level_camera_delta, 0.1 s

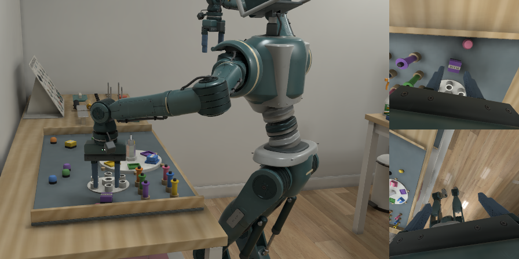R 83 168 1881, 0 100 0, 58 0 82, 110. L -229 487 1146, 0 100 0, -99 1 -10, 47. Base. Camera 557, 1 27 96, 100 -4 0

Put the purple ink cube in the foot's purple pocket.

R500500500 L500506500500500500500
